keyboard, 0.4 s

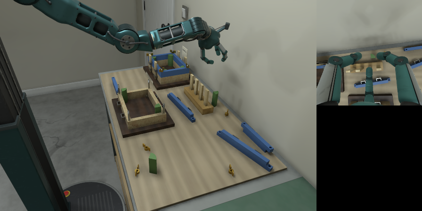R 266 427 1014, 48 85 22, -24 37 -90, 43, tips 0 -30 153, 26 15 153, -26 15 152. Base. Camera 709, -1 56 83, 100 2 0

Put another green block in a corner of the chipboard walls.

> d14 f1 w6 q3 l4 x1
